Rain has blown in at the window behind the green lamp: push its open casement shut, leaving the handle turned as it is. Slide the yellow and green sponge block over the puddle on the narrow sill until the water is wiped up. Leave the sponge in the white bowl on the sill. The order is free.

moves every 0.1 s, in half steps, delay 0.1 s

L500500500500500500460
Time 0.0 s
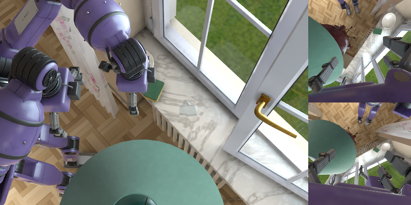C571 R434736327500600500506500600128e391716267 L475779353500600500506500600128e424734418

L503502498499494503460
L510508494496484509460
L517514490494474518500
L524518486495466522460
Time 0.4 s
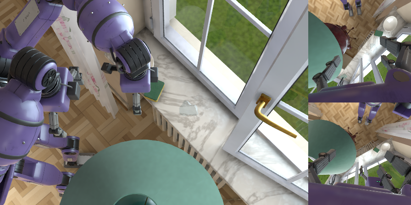C571 R434736327500600500506500600128e391716267 L477780352493600497494502600098e427735416

L527520483492460526460
L526520482490456527460
L525520483490454527460e528524476
L525520483490454527460
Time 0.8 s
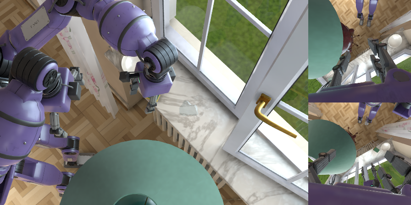C571 R434736327500600500506500600128e391716267 L483784348475596486461504592040e434741409

L525520483490454527460
L526520485490454527500
L527520483491454528500
L527518483491454528500
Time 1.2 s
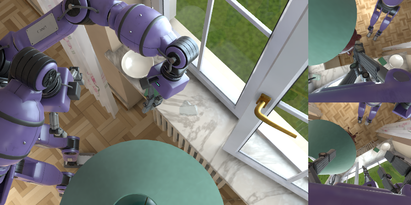C571 R434736327500600500506500600128e391716267 L489789344463587468431497572000e440749407

L526518482490456527500
L526518482490454527500e513524506
L529520482490454527500
L531520481490454527500
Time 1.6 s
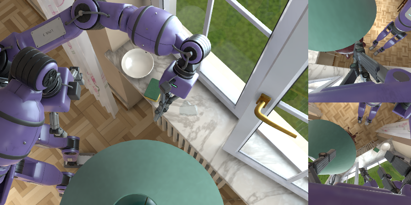C571 R434736327500600500506500600128e391716267 L495793340460576449412484545000e443755407

L535522481490454527500
L538520482490454527500
L541518482490454527500
L541518482490454527500
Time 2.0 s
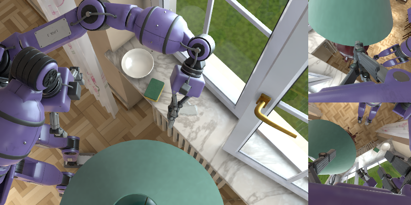C571 R434736327500600500506500600128e391716267 L503797336467564431407466513000e446762411

L541518482489452525500e498512524
L542518481489452525500e496506524
L544518483490452527500
L545522485490452527500
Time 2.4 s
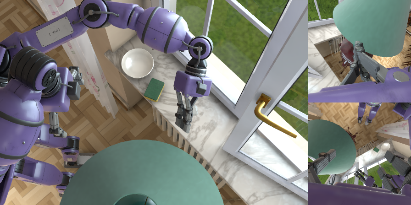C571 R434736327500600500506500600128e392716267 L513802332482553417417447484000e446765415

L559514485491454524500
L577516484490454522500
L580526482490452522500
L572538480489452525500
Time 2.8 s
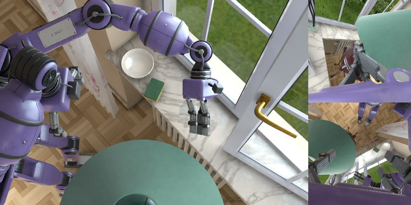C571 R434736327500600500506500600128e391716267 L528806328504545411439430462000e448769415

L559550481486454527500e508522498
L545560482483454526500e504522507
L535564481485454525500
L527568479485456525500
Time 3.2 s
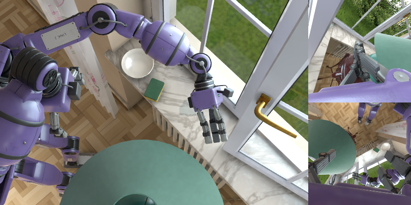C571 R434736327500600500506500600128e391716267 L540820323529538412475414455000e449775415

L520572479483456526500
L515574479483456529500
L510570482480458529500
L508564481478458525500
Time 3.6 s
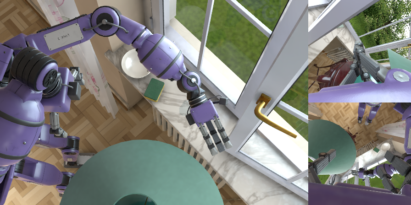C571 R434736326500600500506500600128e391716267 L543834320547534418505407464000e451784417

L507556484476458522500
L508548486475458520500
L510542489472458519500
L511536491470458516500
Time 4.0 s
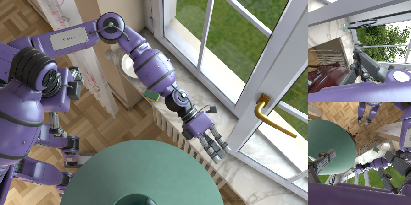C571 R434736327500600500506500600128e391716267 L546847316568529433532406492000e450809421

L512532497471456513500
L512524500468456512500
L513518502466456509500
L513514502466456506500
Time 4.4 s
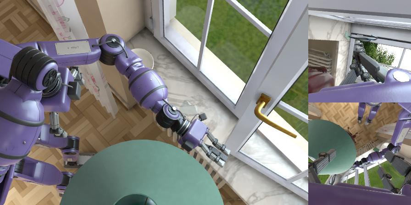C571 R434736327500600500506500600128e391716267 L548852316583524449539411522000e444840413

L514508503467456504500
L513502506466454502500
L511500507466454502500
L510498505466454502500e475544408
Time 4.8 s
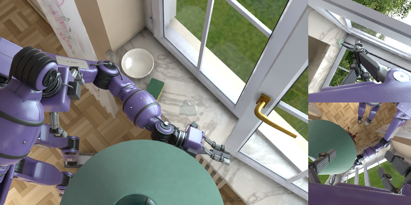C571 R434736327500600500506500600128e391716267 L551854318596518477528425559000e436858395

L510498505468458501500e482524413
L508498505472462500500
L507494503477468500500
L504496502484476500500
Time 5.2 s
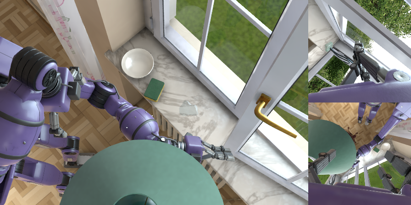C571 R434736327500600500506500600128e391716267 L553854319598517497513438577000e433861379

L503494501492486498500
hold
hold
L500498500500500500500
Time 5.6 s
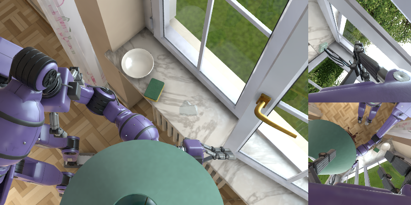C571 R434736327500600500506500600128e391716267 L553854319599516503508441580000e433860375

hold
L501500502
L511500514
L521500532
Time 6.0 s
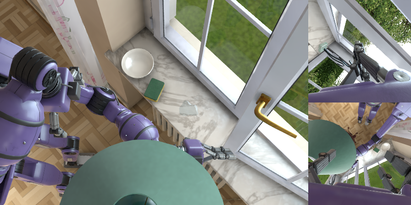C571 R434736326500600500506500600128e391716267 L554853320599517503508441580000e433860376

L529500543
L531502547
L534500545500498500500
L534500545
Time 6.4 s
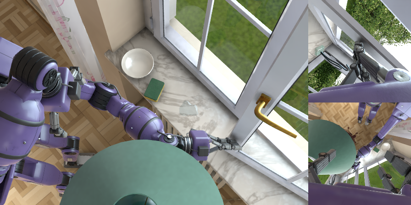C571 R434736327500600500506500600128e391716267 L560853330599516503507441580000e435858380

L537502550500496500500
L537502550
L536500548500498500500
L536500544500498500500
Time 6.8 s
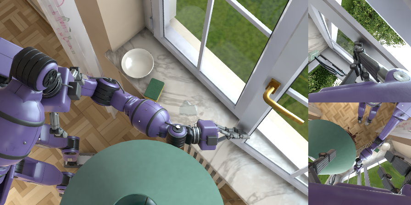C571 R434736327500600500506500600128e391716267 L569854341598517505506441581000e438855384

L536500541500496500500
L536502541
L533502536
L530502534501498502500
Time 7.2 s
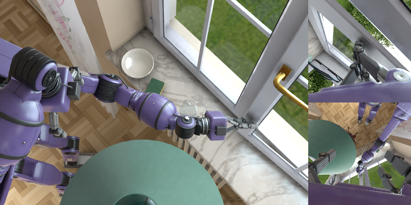C571 R434736327500600500506500600128e391716267 L578854350598517507504441581000e442849385

L523500526
L520500521500498500500
L517502516
L515500514
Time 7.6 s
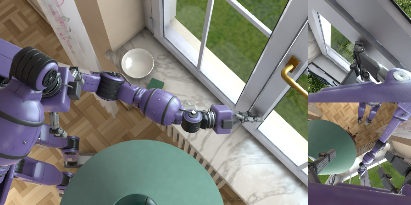C571 R434736327500600500506500600128e391716267 L582854355598517508503441581000e444845384

L511500510
hold
hold
hold
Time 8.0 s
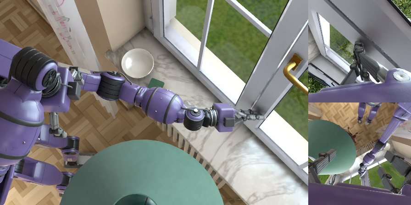C571 R434736326500600500506500600128e391716267 L583854356598517508503441581000e445844384

hold
hold
hold
hold
